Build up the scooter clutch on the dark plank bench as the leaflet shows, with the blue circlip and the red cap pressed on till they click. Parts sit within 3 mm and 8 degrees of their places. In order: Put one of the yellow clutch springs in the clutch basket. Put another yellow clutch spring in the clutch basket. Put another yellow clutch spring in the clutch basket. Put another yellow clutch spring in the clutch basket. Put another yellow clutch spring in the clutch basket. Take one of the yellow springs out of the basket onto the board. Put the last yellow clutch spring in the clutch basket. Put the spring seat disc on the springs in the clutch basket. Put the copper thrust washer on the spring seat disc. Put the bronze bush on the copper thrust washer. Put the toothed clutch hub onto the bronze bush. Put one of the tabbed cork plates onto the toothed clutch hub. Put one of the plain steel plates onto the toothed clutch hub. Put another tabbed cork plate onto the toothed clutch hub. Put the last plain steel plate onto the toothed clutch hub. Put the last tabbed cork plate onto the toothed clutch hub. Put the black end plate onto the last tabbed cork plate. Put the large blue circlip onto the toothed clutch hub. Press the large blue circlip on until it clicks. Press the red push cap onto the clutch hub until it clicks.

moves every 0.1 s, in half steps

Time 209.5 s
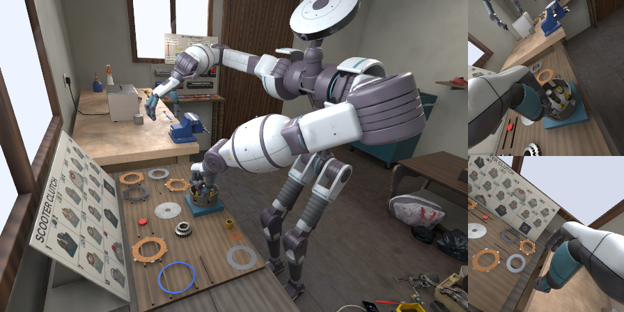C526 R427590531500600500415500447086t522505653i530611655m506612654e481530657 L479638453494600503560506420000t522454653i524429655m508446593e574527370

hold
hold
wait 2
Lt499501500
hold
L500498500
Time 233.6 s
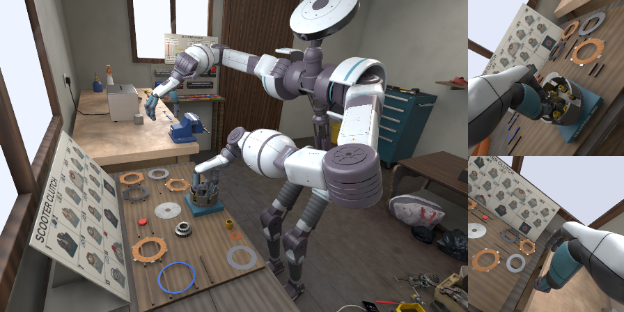C526 R427590531500600500415500447086t522505653i530611655m506612654e481530657 L482640452496596471599508511000t522451653i525432654m509446588e571566373

hold
L499500503
L499500503t500501500m500500501
Lt500503500i500498500m500500503
L501500502t499506500i499494500m500500505
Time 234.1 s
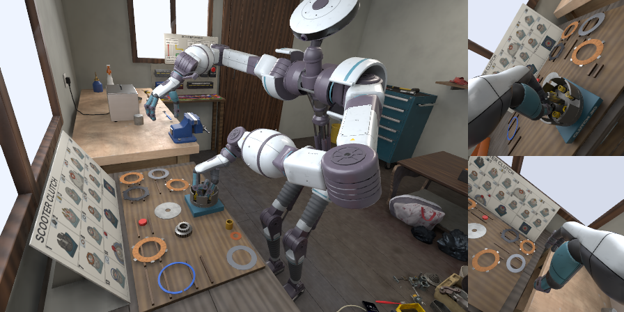C526 R427590531500600500415500447086t522505653i530611655m506612654e481530657 L482640452496596471599508511000t522452653i525432654m509446589e571566374

Lt499506500
L501500502
Lt500503500
Lt500502500i499498500
Lt500502500
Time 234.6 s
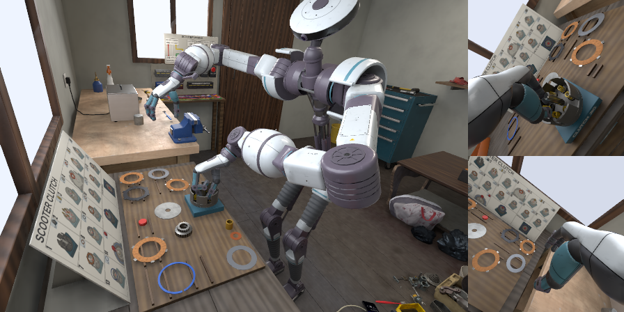C526 R427590531500600500415500447086t522505653i530611655m506612654e481530657 L482640453496596471599508511002t521458653i524426654m509446593e571567374

Li500498500
hold
hold
Lt501502501
L500500500
L500498500
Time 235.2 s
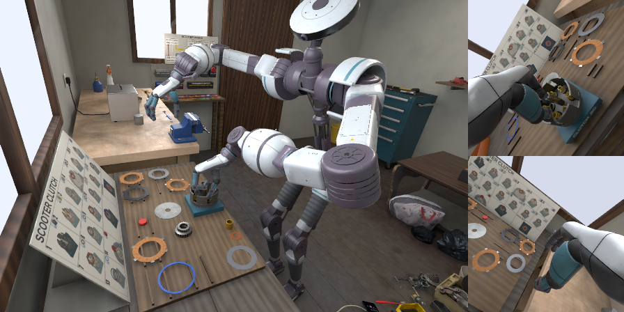C526 R427590531500600500415500447086t522505653i530611655m506612654e481530657 L482640453496596471599508511004t521459653i524424654m509446593e570566374

L500494500
L500490500
L500488500t500498500
L500488500i500499500
L500486500500502500500t500496499i500501500m500500498
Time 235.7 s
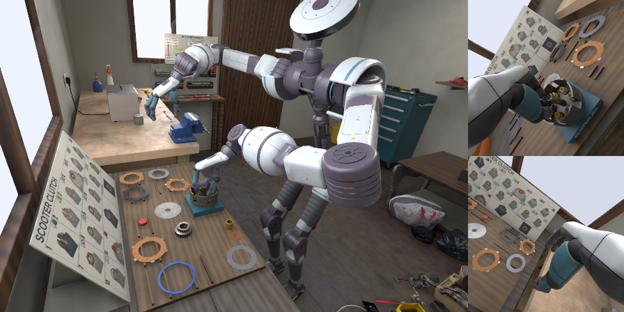C526 R427590531500600500415500447086t522505653i530611655m506612654e481530657 L482638453496596471599508511004t522459654i524424654m509446593e571566374

L499488496504514499500t500498500i500500501m500500499
L498492494508528499500t500497500i500503501m500500501e542470476
L499494492512536498500i500504500m500500501
L500494494512538498500t500497499
L498496494514538497500t500496499i501504499m500500497
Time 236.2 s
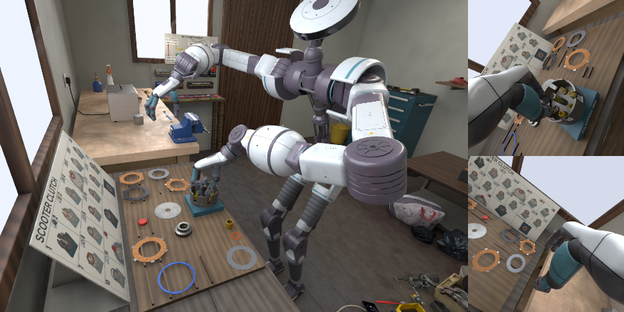C526 R428590531500600500415500447086t522505653i530611655m506612654e481530657 L481635452491597478599506489000t522455653i524427655m509446593e579559369

L498500494514538497500t499499500i500501500m500500499
L497502493514538497500t500499500i501502500m500500498
L497502493512536498500t500499500i500502500m500500498e527466488
L498500494508524499500t500501500i499500500m500500502e516472492
Li500499500
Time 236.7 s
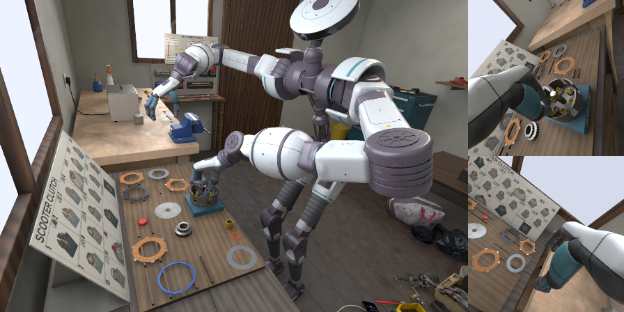C526 R427590531500600500415500447086t522505653i530611655m506612654e481530657 L481635451488599489591507460000t522453653i524430655m509446592e587552365

Li500499500
L501502502502500499500
L500500500
L500496500
L500492500500496500500
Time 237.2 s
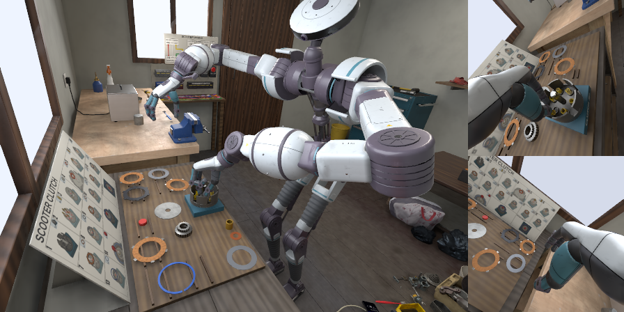C526 R427590531500600500415500447086t522505653i530611655m506612654e481530657 L481635451488599490591507460000t522454653i524429655m509446593e588552365

L503494501498484501500
L503498503496470500500
L503500503494462500500
L503500503494460500500e468526512
L505500502494460500500
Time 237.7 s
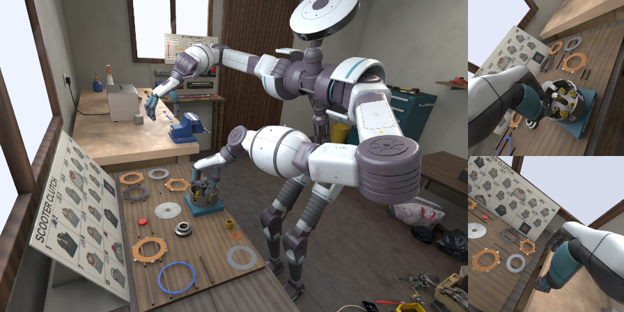C526 R427590531500600500415500447086t522505653i530611655m506612654e481530657 L482634451492598485599506486000t522454653i524429655m509446593e584557367

L505500502492460501500
L503498503492460501500
L503500503492460501500e449518523
L503500503491460499500
L503500501491460499500
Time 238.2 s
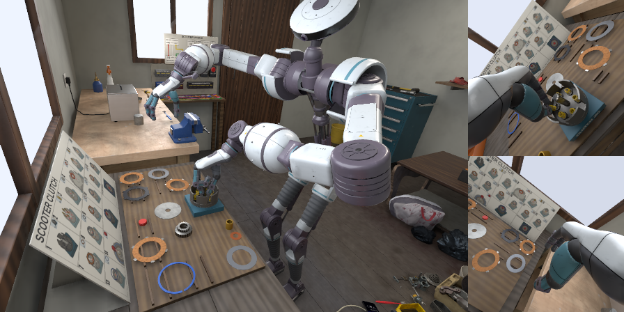C526 R428590531500600500415500447086t522505653i530611655m506612654e481530657 L483634451499597478598506521000t522454653i524429655m509446593e574563372

L503502503493460498500
L503502503493460498500
L503500501491460499500e446520533
L504500500491464499500
L503504501494476500500
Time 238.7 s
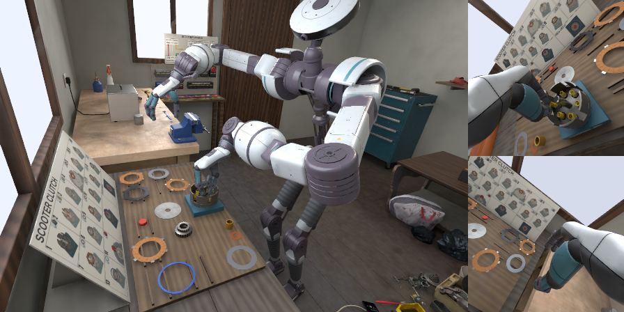C526 R427590531500600500415500447086t522505653i530611655m506612654e481530657 L484634451507596474586507551000t522454653i524429655m509446593e562569379

L501512502
L500512500
L502510499
L500506500
L500504500
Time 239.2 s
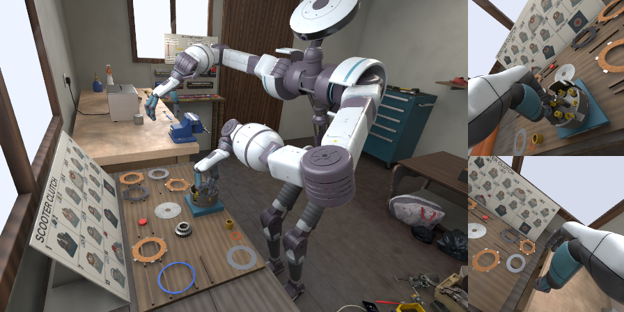C526 R428590531500600500415500447086t522505653i530611655m506612654e481530657 L484636451508596473585508553000t522454653i524429655m509446593e561571380

hold
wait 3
L499502498
hold
L499504498
hold
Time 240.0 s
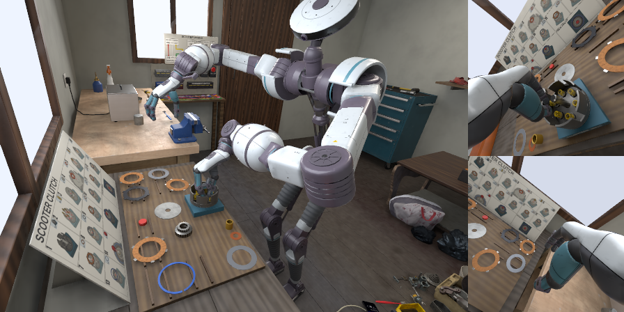C526 R427590531500600500415500447086t522505653i530611655m506612654e481530657 L484637451508596473585508553000t522454653i524429655m509446593e561571380

hold
L500502500
hold
hold
hold
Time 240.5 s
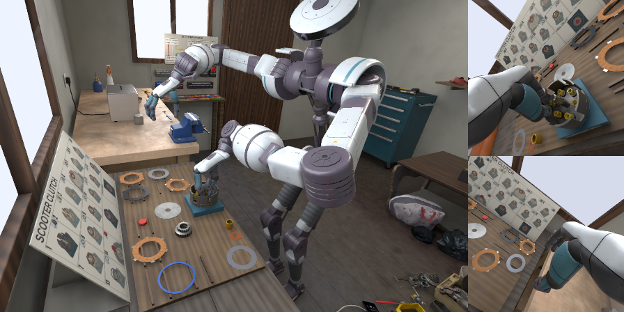C526 R427590531500600500415500447086t522505653i530611655m506612654e481530657 L484638451508596473585508553000t522454653i524429655m509446593e561572380

L500502500
hold
hold
L500502500
hold
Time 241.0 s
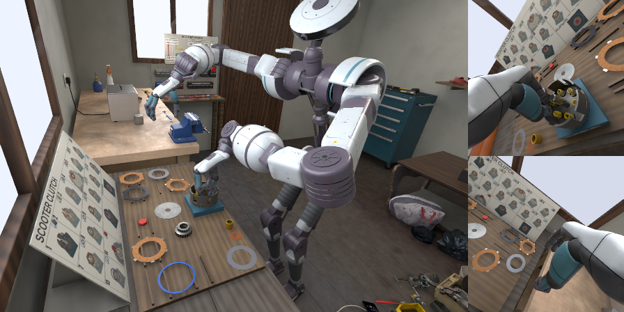C526 R427590531500600500415500447086t522505653i530611655m506612654e481530657 L484638451508596473585508553000t522454653i524429655m509446593e561572380

hold
L500500500
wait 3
Li500499501
hold
hold
